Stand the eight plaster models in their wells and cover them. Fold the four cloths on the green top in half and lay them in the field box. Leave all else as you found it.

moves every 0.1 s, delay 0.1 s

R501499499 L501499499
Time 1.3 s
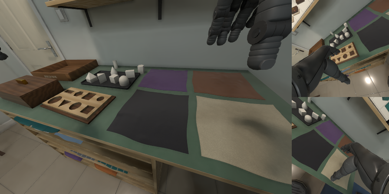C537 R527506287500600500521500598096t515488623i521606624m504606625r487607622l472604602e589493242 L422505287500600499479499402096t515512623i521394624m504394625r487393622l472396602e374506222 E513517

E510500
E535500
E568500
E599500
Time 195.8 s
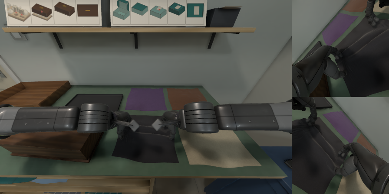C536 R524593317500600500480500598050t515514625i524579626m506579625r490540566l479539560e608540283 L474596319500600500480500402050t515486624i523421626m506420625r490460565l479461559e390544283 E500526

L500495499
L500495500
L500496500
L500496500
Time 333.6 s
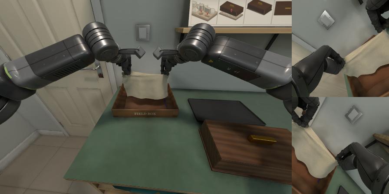C536 R523545366498593535475465590000t516548620i526551626m505536619r490543556l478542551e596530288 L475544366498594535485535407000t516459622i524454624m506458623r490457556l478458551e406532291 E500526

hold
hold
hold
hold
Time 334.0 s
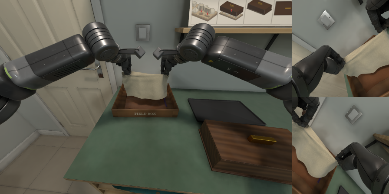C536 R523545366498593535475465590000t516548620i526551626m505536619r490543556l478542551e596530288 L475544366498594535485535407000t516459622i524454624m506458623r490457556l478458551e406532291 E500526

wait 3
R500499503 L499499503
R500499507501501500500 L499500508501501500500
R499500511 L499501511
R499500513501501500500 L499500513501501500500
R499501515502502500500 L499500515502502500500
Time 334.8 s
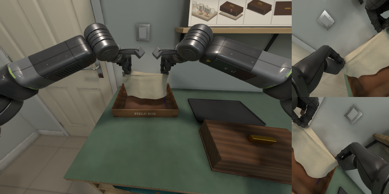C536 R522545370498593536476465590000t516548620i526551626m505536619r490543556l478542551e593530290 L475545370498593536484535408000t516459622i524454624m506458623r490457556l478458551e407533292 E500526

R499501516 L498501517502502500500
R499502518502501500500 L498502518502501500500
R499502519502502500500 L498502519502501500500
R500503520 L499503520502501500500
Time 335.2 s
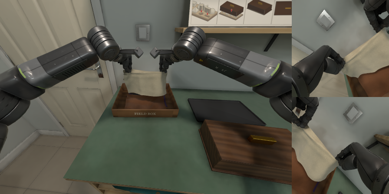C536 R522546378499592538478462590000t516550619i526550626m505536619r490543556l478542551e589531292 L475546378499592538482537409000t516459622i524454624m506458623r490457556l478458551e410535294 E500526

R499503521502501500500 L498503521502501500500
R499504522 L498504522502501500500
R499504522502500500500 L498504523502501500500e511503505
R499505522502500500500 L498504523502500500500e512503505
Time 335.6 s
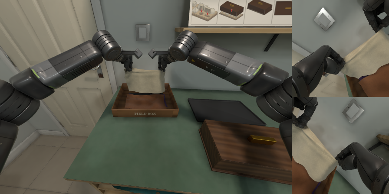C536 R521547387500592540480461590000t516550619i526550626m505536619r490543556l478542551e583533295 L474548387500592540480539410000t516459622i524454624m506458623r490457556l478458551e414537296 E500526

R500505522503500500500 L498504522503500500500e513503506
R499506522 L498506522
R499506522502500500500 L498506522502500500500
R499508519 L499508520
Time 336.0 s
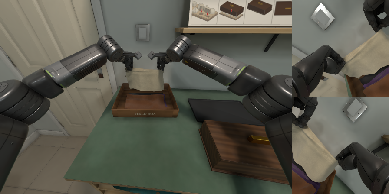C536 R520550397499591542480459589000t516550619i526550626m505536619r490543556l478542551e577535298 L474550397500591542480541411000t516459622i524454624m506458623r490457556l478458551e419539298 E500526

R500508517 L499508518
R500508515 L500508515501500500500
R501509513501500500500 L500509512
R500510511 L499510510
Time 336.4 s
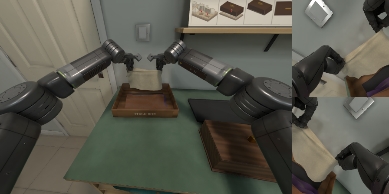C536 R520554405500590543480458589000t516550619i525550626m505536619r490543556l478542551e571538300 L474554405500590543480542412000t516459622i524454624m506458623r490457556l478458551e425541300 E500526

R501510509 L499510509
R500509507 L499509507
R501508505 L500508505
L500504502
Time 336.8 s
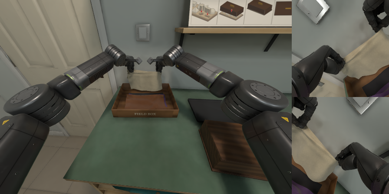C536 R520559409499590543480458588000t516550619i525550626m505536619r490543556l478542551e568540301 L473559409500590543480542412000t516459622i524454624m506458623r490457556l478458551e428543301 E500526

hold
hold
hold
hold
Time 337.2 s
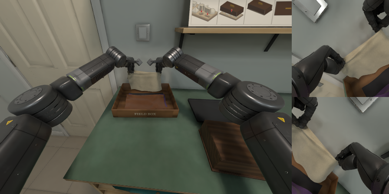C536 R520560410500590543480457588000t516550619i525550626m505536619r490543556l478542551e568541301 L473560410500590543480543412000t516459622i524454624m506458623r490457556l478458551e428544301 E500526

hold
hold
hold
hold
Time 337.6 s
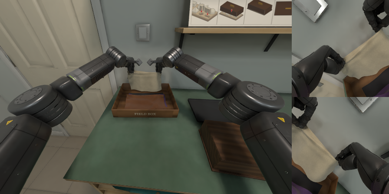C536 R520560410500590543480457588000t516550619i525550626m505536619r490543556l478542551e568541301 L473560410500590543480543412000t516459622i524454624m506458623r490457556l478458551e428543301 E500526

hold
hold
hold
hold
hold
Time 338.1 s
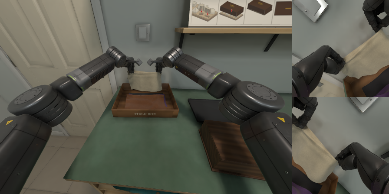C536 R520560410500590543480457588000t516550619i525550626m505536619r490543556l478542551e568541301 L473560410500590543480543412000t516459622i524454624m506458623r490457556l478458551e428543301 E500526

hold
hold
R500501497 L500501497
R501504495 L500504495
R501506493 L499506494
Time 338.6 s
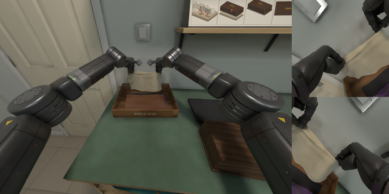C536 R520561409499590543480457588000t516550619i525550626m505536619r490543556l478542551e569541301 L473561409500590543480542412000t516459622i524454624m506458623r490457556l478458551e427544301 E500526

R501506493501501499500 L500506493501500500500
R501507493 L500507492
R501508492500500500500 L499508492
R501508491 L499508492
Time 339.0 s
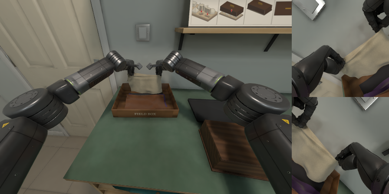C536 R521564407500590544480457588000t516550619i525550626m505536619r490543556l478542551e573542301 L474564406500590544480543412000t516459622i524454624m506458623r490457556l478458551e423546300 E500526

R501509491 L500509491
R501510490 L500510490e492503498
R501511490 L499511490
R500511489 L499511490
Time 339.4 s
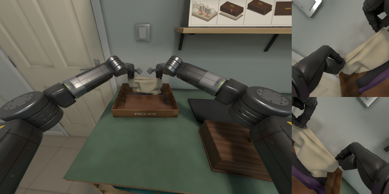C536 R521569403500590544480457588000t516550619i525550626m505536619r490543556l478542551e577544300 L473569403500590544480543412000t516459622i524454624m506458623r490457556l478458551e419548299 E500526

R501511489 L499512489
R501511488 L499511488
R501511487 L500511487
R501511487 L500511487499499500500
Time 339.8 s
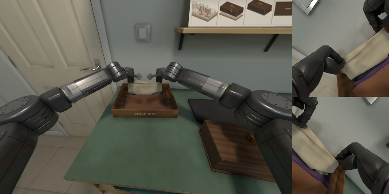C536 R521574398500590544480457588000t516550619i526550626m505536619r490543556l478542551e581547299 L474574398500590544480543412000t516459622i524454624m506458623r490457556l478458551e415551298 E500526

R501511487499500500500 L499510487
R500510486 L499510486
R500509485499500500500 L499510486499500500500
R501509486 L499509486
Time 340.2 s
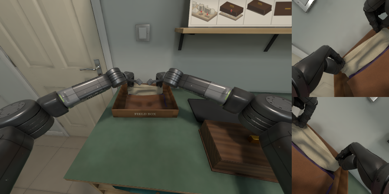C536 R521579393500590543481458589000t516550619i526550626m505536619r490543556l478542551e585549298 L474579393500590543481542411000t516459622i524454624m506458623r490457556l478458551e411554297 E500526

R501509486499500499500 L500508486499500500500
R501508486 L500508486e494501498
R500507487499500500500 L499508487499500501500
R500507488498500500500 L499506488
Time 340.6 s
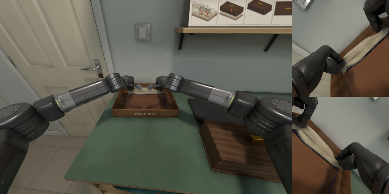C536 R521583387501591542480459589000t516550619i526550626m505536619r490543556l478542551e589550296 L473583387500591542481541411000t516459622i524454624m506458623r490457556l478458551e407555295 E500526

R501506488 L500506488499500500500
R501505488 L499506488
R500505489499500500500 L499505489499500500500
R500504490 L500504490499500500500
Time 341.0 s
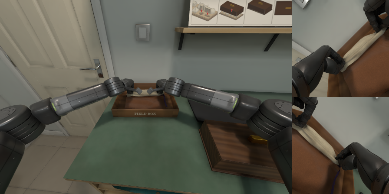C536 R521586383501591541480460590000t516550619i526550626m505536619r490543556l478542551e591551295 L473586383500591541481540411000t516459622i524454624m506458623r490457556l478458551e405556294 E500526

R501503491499500500500 L500503491499500500500
R501503492 L499503492499500500500
R500502493 L499502493
R500501495
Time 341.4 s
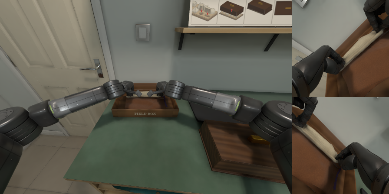C536 R521588380501592540481461590000t516550619i526550626m505536619r490543556l478542551e592552295 L473587380500592540481539410000t516459622i524454624m506458623r490457556l478458551e403557293 E500526

L500500498
hold
hold
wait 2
R500498499498500500500t502513493 L500498498498500500500t502478490
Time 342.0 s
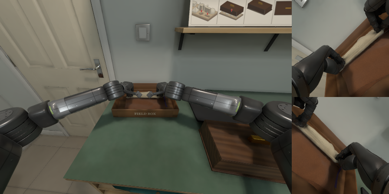C536 R521588379501592540480461590000t516550619i526550626m505536619r490543556l478542551e593552294 L474588379500592540481539410000t516459622i524454624m506458623r490457556l478458551e403557293 E500526

R500497499497499500500t501504498i496493497m501506502r500499502l501499501 L500498498497500501500t501487494i498505497m500500497r500501502l501501501
R500496498497499500500t500486504i498507500m502522506r500498506l501498505 L500497498497500501500t500505500i500489501m502482503r500501503l501501503
R501496497496500501500t499473505i499519500m502534507l500499505 L500497497496500500500t499518502i501478501m501474503r500502508l501503506
R500496497495500501500t499470506i500519500m502528507l500499504 L500496497495500500500t499522503i499478501m500474503r500502507l501502507
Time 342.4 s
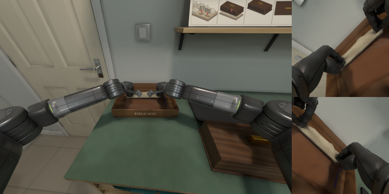C536 R521587379500593536480465592000t517548620i524554626m505542619r490541559l479540554e592551295 L473587379499593536481535408000t516458621i524448625m507450623r490458558l479459553e404556293 E500526

R499497498496499500500t498477503i499516499m500520503r500500502 L501497497495501500500t499516502
R499497498497499500500t499492501i499507500m499507500r500500502l500500502 L501498498496501500500m499494500r500501503l500500502
R500497498497500500500t500499500l500500502 L500498498498500500500t500501500r500500502l500500501
Rm500502500r500500502 L500498498499500500500
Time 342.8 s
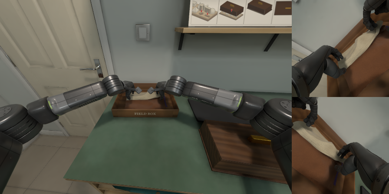C536 R521587378500595530480470593035t515521625i523572625m506570625r490541563l478540557e592550295 L473587378500595530480529406034t515478624i524429626m506429625r490460565l479461559e405555294 E500526

Ri500499500r500500502
Rr500500502l501500501
hold
Rr500500501
Rl500499501
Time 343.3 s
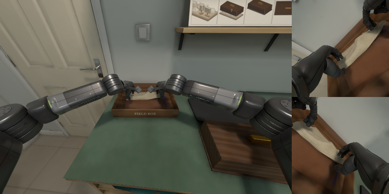C536 R521587378500596529480471594034t515522625i523571626m506571625r490540566l479539560e592549295 L473587377500596529480529406034t515478624i524429626m506429625r490460566l479461560e405555294 E500526

hold
R501499498
hold
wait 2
R500495497499500500500 L500494497499500500500
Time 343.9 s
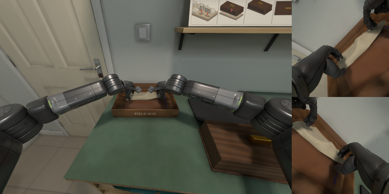C536 R521587378500596529480471594034t515522625i523571626m506571625r490540566l479539560e592549295 L473587377500596529480529406034t515478624i524429626m506429625r490460566l479461560e405555294 E500526

R500490495 L500489495
R501485493498500500500 L499485493498499500500
R502483493497500500500 L497484493498499500500e499488499
R503481495497500500500 L496481495497500500500
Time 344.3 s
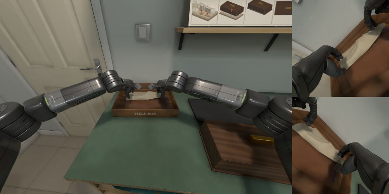C536 R522582375500597526480474595034t515522625i523571626m506571625r490540566l479539560e592546294 L473582375500596527481526405034t515478624i524429626m506429625r490460566l479461560e404551293 E500526

R503480497497500500500 L496479497497500500500
R505478499497500500500 L495479499496500500500
R506478500496500500500 L493478499496500500500
R509478500496500500500 L491478500496500500500
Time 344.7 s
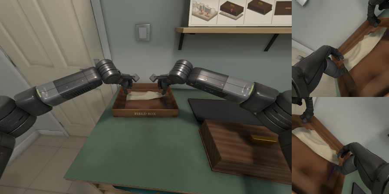C536 R524573375500598521480479596034t515522625i523571626m506571625r490540566l479539560e592542294 L470573375500598521481521404034t515478624i524429626m506429625r490460566l479461560e404546293 E500526

R510478500496500500500 L490478500496500500500
R512479501496500500500 L489479501496500500500
R512480502496500500500 L488479501496500500500
R512481502496500500500 L488482502496500500500
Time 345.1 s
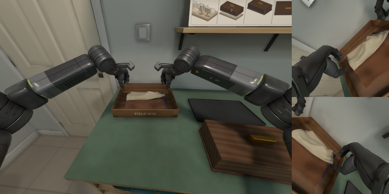C536 R529565376500599515480485597034t515522625i523571626m506571625r490540566l479539560e592538293 L466564375500599515481515403034t515478624i524429626m506429625r490460566l479461560e405542293 E500526

R511484502496500500500 L489484502496500500500
R510487502497500500500 L491487502497500500500
R509489501498500500500 L492489501498500500500
R505493500 L495493500
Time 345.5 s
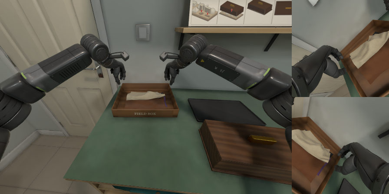C536 R533559377500599510480490597034t515522625i523571626m506571625r490540566l479539560e591535293 L462559376500599510481510402034t515478624i524429626m506429625r490460566l479461560e406539293 E500526

hold
hold
Li500499500
Lt515495501i501488500m500495501r500500501
Lt540474492i502463495m500474503r500500517l500501504
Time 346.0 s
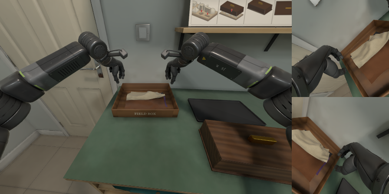C536 R533559377500599510480490597034t515522625i523571626m506571625r490540566l479539560e591535293 L461558376500599510481510402035t518477625i524426626m506428626r490460566l479461560e406539293 E500526

Lt551454477i503444484m500452499r496473548l497493529
Lt537439461i502446476m499437485r492422547l488458544
Lt502438454i501464476m498449480r493402517l479423525
Lt487459469i500483485r496424488l481428501
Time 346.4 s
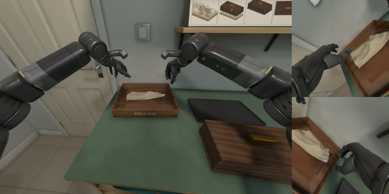C536 R533559377500599510480490597034t515522625i523571626m506571625r490540566l479539560e591535293 L461558376500599510481510402037t572416589i527364605m505363616r483393620l465425605e406539293 E500526

Lt489483487i499496496m499489491r500467482l494459487
Lt499501502i496511511m499501500r500490492l500486489
Lt498515510i491540526m499542517r501517510l502502501
Lt488528513i492571527m500588502r504570513l506538513
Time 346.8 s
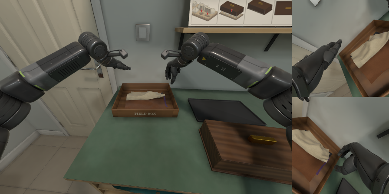C536 R533559377500599510480490597034t515522625i523571626m506571625r490540566l479539560e591535293 L461558376500599510481510402020t560402580i522372612m504362615r483362605l460383590e406539293 E500526

Lt475540508i496580513m502594466r507597481l515573496
Lt468544496i498552502m503561453r506577455l516570469
Lt475531492r504533452l507541460
Lt486516494l504511474
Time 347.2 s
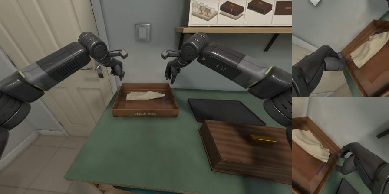C536 R533559377500599510480490597034t515522625i523571626m506571625r490540566l479539560e591535293 L461558376500599510481510402000t528449584i516446626m506456581r490460575l474461571e406539293 E500526

Lt493506498i500502499m500501494l504501492
Ri500501500 Lt497503498i500503499m500499495r500500497l501500495
Rt515506500i501510501m500505501r500499501 Li501505499m500499496l501499496
Rt539525493i503535496m500526503r500498515l500500504 Li501504499
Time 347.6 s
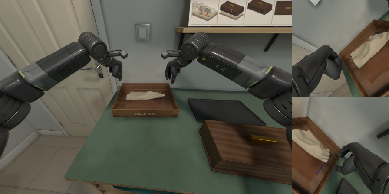C536 R533559377500599510480490597035t518523625i524573626m506572626r490540566l479539560e591535293 L461558376500599510481510402000t521455580i517449625m506456574r490460567l477462561e406539293 E500526

Rt551545477i503559482m499548499r496523547l496508530
Rt537560461i502557474m498563485r493575549l486543544
Rt504562454i501537476m498553478r491605514l479576524
Rt486543468m499534478r496583486l484575497
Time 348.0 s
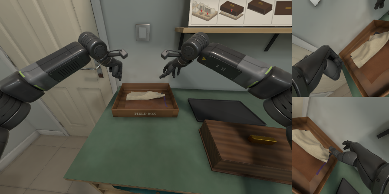C536 R533559377500599510480490597039t571583589i527637604m505637616r483605621l464576605e591535293 L461558376500599510481510402000t521456580i518454624m506456574r490460566l477461560e406539293 E500526

Rt489519485i500503497m499510492r500529486l494539487
Rt495502500i496493507m499492505r501503497l500511492
Rt498485510i491462525m499454520r501479512l500495503
Rt489471514i491430528m500411501r504431510l506462513
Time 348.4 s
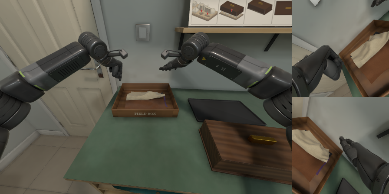C536 R533559377500599510480490597018t557599579i523631609m504635617r483634607l459616591e591535293 L461558376500599510481510402000t521456580i518454624m506456574r490460566l477461560e406539293 E500526

Rt477458508i495420516m502409464r506407477l515428495
Rt470457497i498444503m503442454r506426454l517431468
Rt476470494i499475497r503469453l507459458
Rt486482497i500493498m501497491l505490474
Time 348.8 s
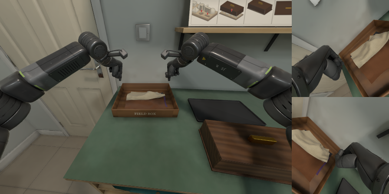C536 R533559377500599510480490597000t529552584i516553626m506544581r490540575l474538570e591535293 L461558376500599510481510402000t521456580i518454624m506456574r490460566l477461560e406539293 E500526

Rt494494497m500499494r500500492
Ri501494498m500500495r500500497l501501496
R500499501t498498497i500497499 L501500501500500501500
R499500503500500499500 L501501503
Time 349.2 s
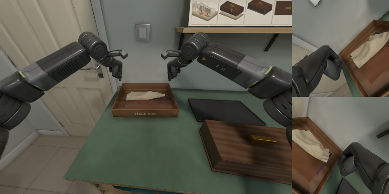C536 R533559377500599510480490597000t523546581i517548624m506544575r490540566l477539561e591535293 L461559377500599510481510402000t521456580i518454624m506456574r490460566l477461560e406539293 E500526

R499502504i500499500 L501502504500500501500
R498502504500500499500 L501502504
R498501504501500499500 L501501504500500501500
R499501504501500499500 L501501504
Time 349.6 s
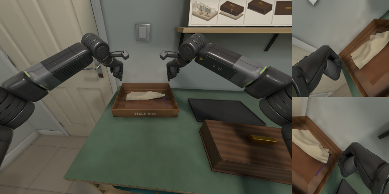C536 R533560379501599510480490597000t521544580i517548624m506544575r490540566l478539560e589535294 L462560379498599510480509402000t521456580i518454624m506456574r490460566l477461560e408539294 E500526

R499502503 L501501503501500501500
R498502504 L502502503501500501500
R498501504500500499500 L501502504
R499501504 L501502504500500501500
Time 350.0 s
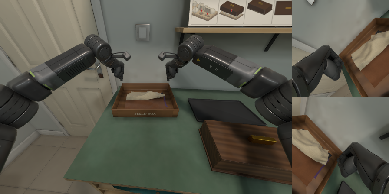C536 R532561381502599510479490597000t521544580i517547624m506544575r490540566l478539560e586536295 L462561381497599511480510402000t521456580i518454624m506456574r490460566l477461560e410540295 E500526

R499501503501500499500 L501501503
R499502503 L502501503501500501500
R499502503501500499500 L501502503e504499502
R499502504 L501502503e505497502
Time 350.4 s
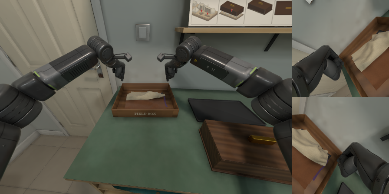C536 R532562383504599511479490597000t521544580i517547624m506544575r490540566l478539560e585536295 L462562383496599511480510402000t521456580i518454624m506456574r490460566l477461560e411539295 E500526

R498502504500500499500 L501501503500500501500e506500502
R499501503 L501502503e506503503
R499503503500500499500 L501503503500500501500e505503502
R499502504 L501502504501500501500
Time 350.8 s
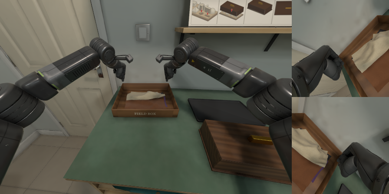C536 R531564385505599511479490597000t521544580i517547624m506544575r490540566l478539560e583536296 L463564385495599511480509402000t521456580i518454624m506456574r490460566l477461560e413539296 E500526

R498501503 L502501503
R499503502501500499500 L501503502
R499502503 L501502503
R499502503 L501503503500500501500
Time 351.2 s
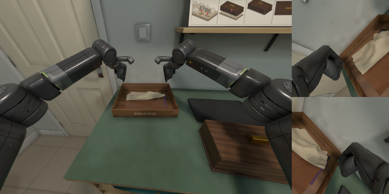C536 R531565387506599512479490597000t521544580i517547624m506544575r490540566l478539560e581537297 L463565387494599512480510403000t521456580i518454624m506456574r490460566l477461560e415540297 E500526

R499502503 L501503503
R499502503500500499500 L501503503501500501500
R498502503 L501502503
R498502503 L501502502
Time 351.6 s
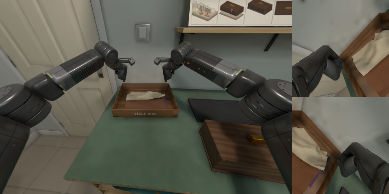C536 R530567389507599512479490597000t521544580i517547624m506544575r490540566l478539560e579538298 L464567388493599512480510403000t521456580i518454624m506456574r490460566l477461560e416541297 E500526

R499503503501500500500 L501503502500500501500
R499503502501500499500 L501503503
R499503502 L501503503
R499503503 L501502502
